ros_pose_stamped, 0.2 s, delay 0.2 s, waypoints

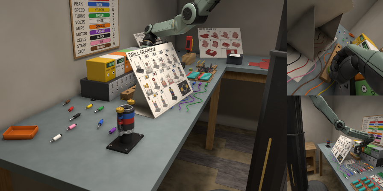R 620 26 77, 0 -1 -100, -31 95 0, 28, tips 20 32 148, 32 79 149, 9 80 150, -13 51 68. Base. Camera -360 983 443, 68 -66 -34, -69 -72 1
pose: {position: {x: 0.6196, y: 0.0263, z: 0.0774}, orientation: {x: 0.159, y: -0.987, z: 0.003, w: 0.003}}
gripper: {position: 0.0284}
thumb: {thumb_x: 0.0201, thumb_y: 0.0321, thumb_z: 0.1482}
index: {index_x: 0.0319, index_y: 0.0793, index_z: 0.1493}
middle: {middle_x: 0.0090, middle_y: 0.0798, middle_z: 0.1498}
ring: {ring_x: -0.0133, ring_y: 0.0512, ring_z: 0.0678}
base: {forward: 0.0000, left: 0.0000, turn_left: 0.000}

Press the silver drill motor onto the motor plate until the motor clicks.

pose: {position: {x: 0.6273, y: 0.0300, z: 0.0775}, orientation: {x: 0.154, y: -0.988, z: -0.001, w: -0.003}}
gripper: {position: 0.0137}
thumb: {thumb_x: 0.0238, thumb_y: 0.0698, thumb_z: 0.1335}
index: {index_x: 0.0287, index_y: 0.0613, index_z: 0.1434}
middle: {middle_x: 0.0075, middle_y: 0.0589, middle_z: 0.1408}
ring: {ring_x: -0.0133, ring_y: 0.0517, ring_z: 0.0677}
base: {forward: 0.0002, left: 0.0000, turn_left: 0.000}
